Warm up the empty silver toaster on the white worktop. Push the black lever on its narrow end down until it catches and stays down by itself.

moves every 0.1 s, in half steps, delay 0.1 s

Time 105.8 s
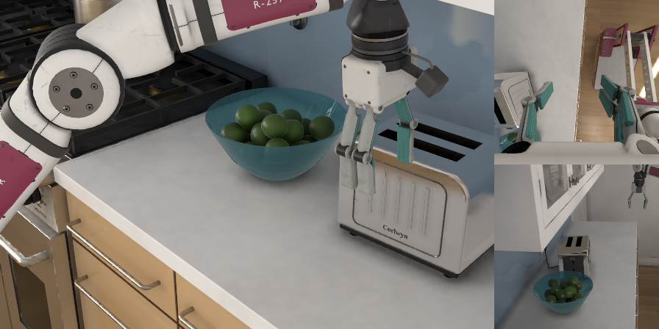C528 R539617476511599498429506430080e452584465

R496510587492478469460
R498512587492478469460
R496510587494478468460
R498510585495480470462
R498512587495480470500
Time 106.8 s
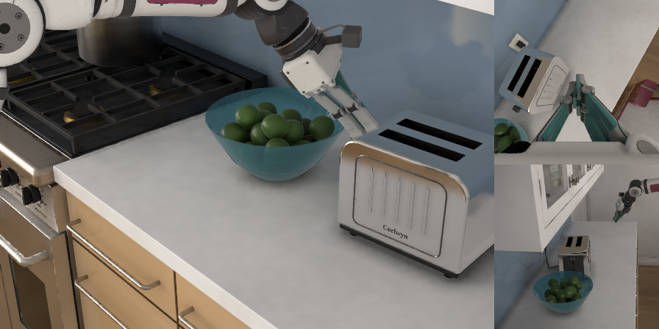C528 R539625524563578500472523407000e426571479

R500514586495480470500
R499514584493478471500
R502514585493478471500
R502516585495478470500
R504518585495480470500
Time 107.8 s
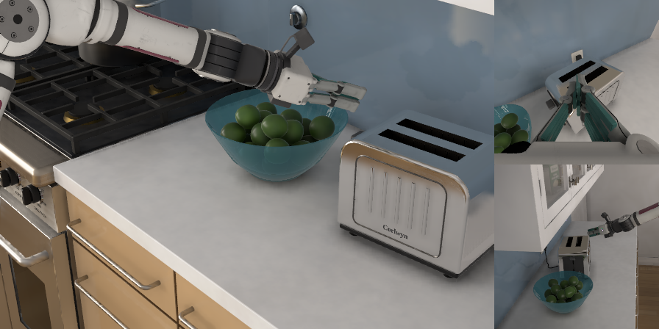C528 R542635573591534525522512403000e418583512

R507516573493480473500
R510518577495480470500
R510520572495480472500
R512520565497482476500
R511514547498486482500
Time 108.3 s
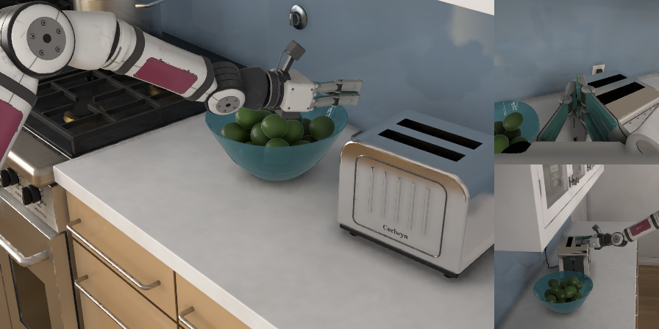C528 R544641591591516538538499408000e423592520

R508510531500490485500
R504502511
R503504501
hold
hold
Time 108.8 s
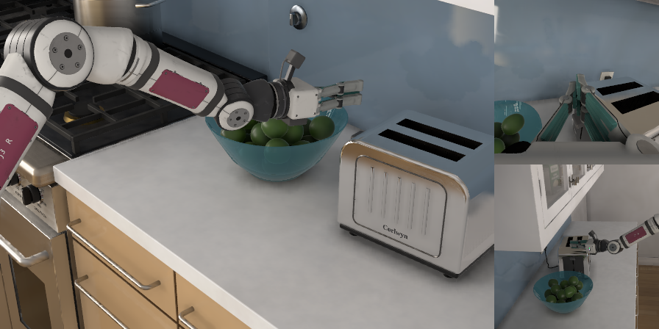C528 R546644597590509543543495410000e429599523

R499494496
hold
hold
R498492494
hold
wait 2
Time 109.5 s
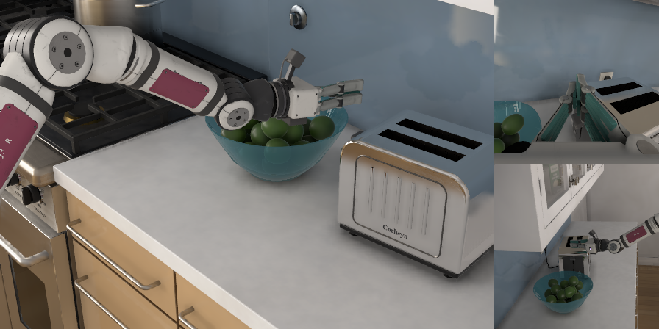C528 R545644597590509543543495410000e429598523

hold
hold
R501520502
R502544506
R502558506
R502558499
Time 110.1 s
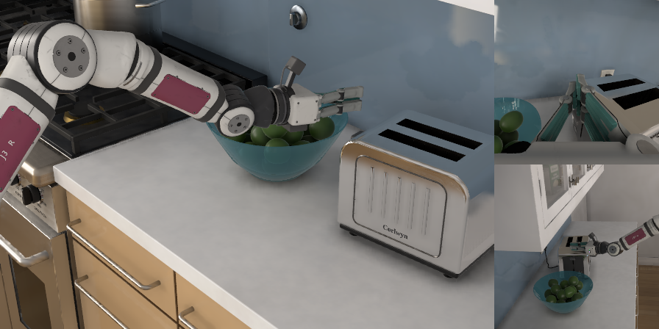C528 R546649598590509543543495410000e430601524

R499558498
R499554498
R499554496
R499558496
R499558496
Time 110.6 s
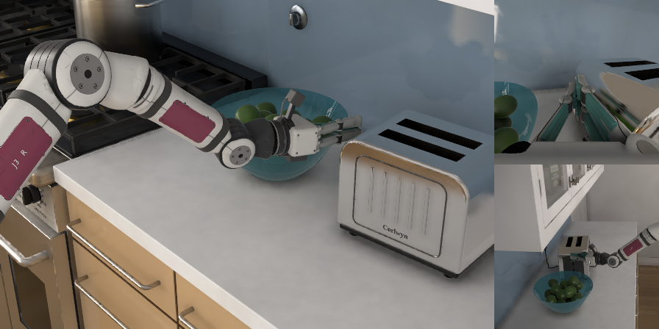C528 R546664598590508543544495410000e434609529

R499554496
R499546496
R499538496
R499532496
R501532496
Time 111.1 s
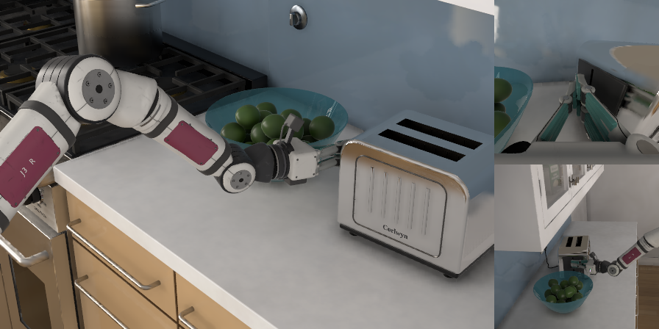C528 R546675598590507543544495410000e436616531

R501530496
R499520496
R499504498
hold
hold
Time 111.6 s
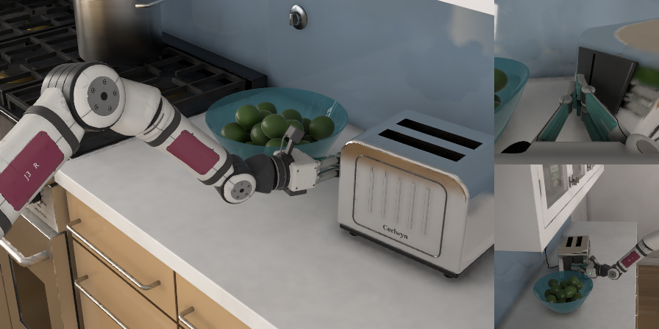C528 R546680598590508543544495410000e437619532

R493478498
R486450496
R469422489
R451414478
R436418470
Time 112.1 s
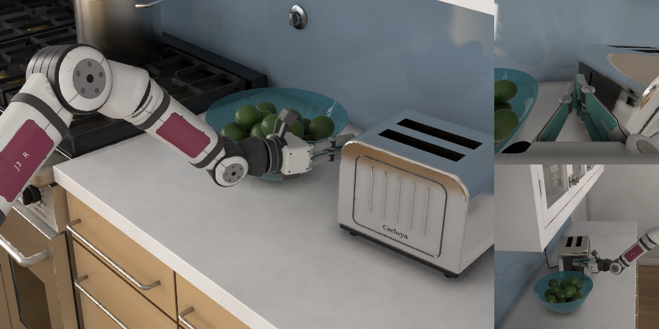C528 R541669597590508543544495410000e433611530

R428428464500500500540
R422438458500500500540
R419446457500500500540
R423456457499500498540
R430466459500500500540
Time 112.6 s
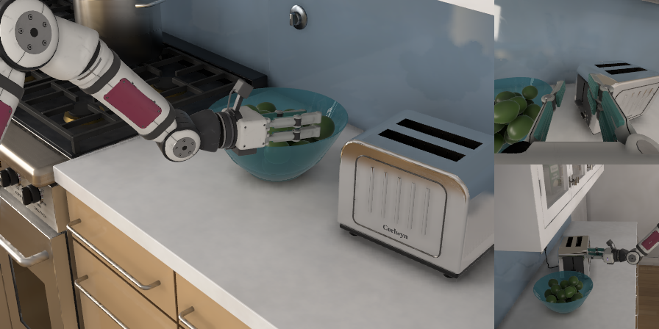C528 R521653587590509544544495410047e418590520

R444474468500502500540
R459480477500502500540
R479490488500500500527
R494494494500500500500
hold
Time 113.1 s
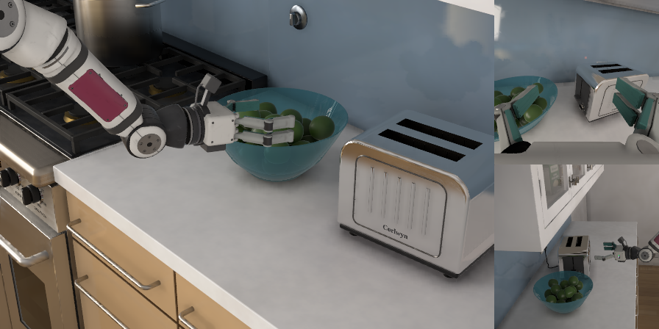C528 R510649581590509543544495410120e410581512

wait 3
R501498497
R502498499
hold
R499498498
hold
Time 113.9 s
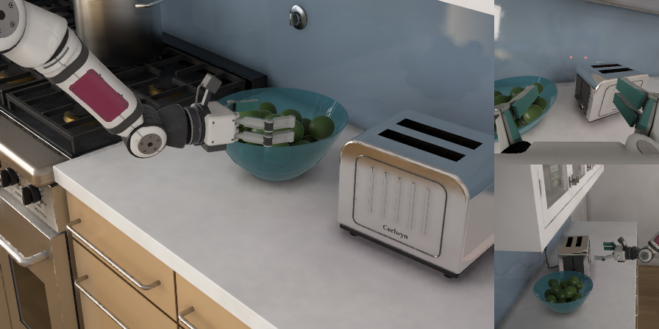C528 R510649581590509543544495410120e410581513

hold
hold
hold
hold
hold
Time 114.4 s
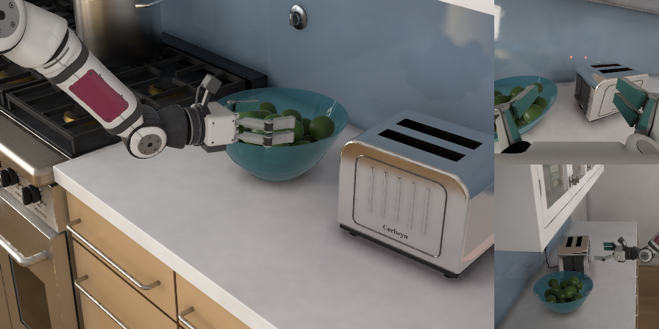C528 R510649581590509543544495410120e410581513

hold
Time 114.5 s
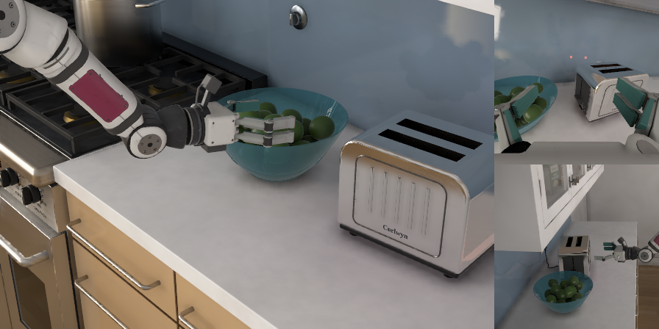C528 R510649581590509543544495410120e410581513

hold
R499496498
done
